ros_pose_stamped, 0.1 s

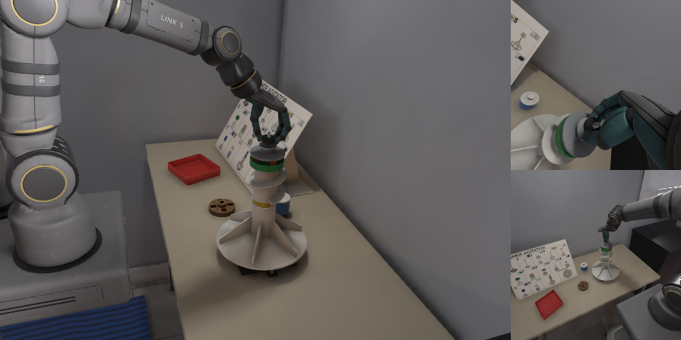R 486 78 310, -1 1 -100, 98 -19 -1, 21, tips 12 24 104, 18 56 105, 4 58 105. Base. Camera 193 -678 657, 30 83 -47, 95 -31 5
pose: {position: {x: 0.4860, y: 0.0781, z: 0.3102}, orientation: {x: -0.773, y: -0.635, z: -0.002, w: 0.008}}
gripper: {position: 0.0206}
thumb: {thumb_x: 0.0118, thumb_y: 0.0235, thumb_z: 0.1038}
index: {index_x: 0.0179, index_y: 0.0558, index_z: 0.1051}
middle: {middle_x: 0.0037, middle_y: 0.0576, middle_z: 0.1051}
base: {forward: 0.0000, left: 0.0000, turn_left: 0.000}

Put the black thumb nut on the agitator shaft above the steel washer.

pose: {position: {x: 0.4879, y: 0.0756, z: 0.3099}, orientation: {x: -0.918, y: -0.397, z: -0.001, w: 0.001}}
gripper: {position: 0.0055}
thumb: {thumb_x: 0.0133, thumb_y: 0.0402, thumb_z: 0.0988}
index: {index_x: 0.0171, index_y: 0.0460, index_z: 0.1024}
middle: {middle_x: 0.0042, middle_y: 0.0482, middle_z: 0.1018}
base: {forward: -0.0003, left: 0.0001, turn_left: 0.000}
